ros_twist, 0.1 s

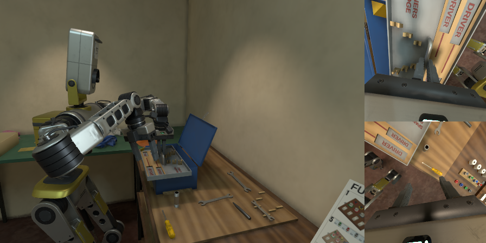R 364 -240 254, 26 0 -97, 83 -50 23, 70. L 408 12 175, 0 0 -100, -97 -23 0, 10. Base. Camera 445 -959 549, 6 97 -22, 100 -6 2

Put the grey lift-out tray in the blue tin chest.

right_twist: {linear: {x: 0.000, y: 0.000, z: 0.000}, angular: {x: 0.00, y: 0.00, z: 0.00}}
right_gripper: {position: 0.070}
left_twist: {linear: {x: -0.017, y: 0.010, z: 0.090}, angular: {x: 0.00, y: 0.00, z: 0.17}}
left_gripper: {position: 0.000}
cmd_vel: {linear: {x: 0.000, y: 0.000}, angular: {z: 0.00}}
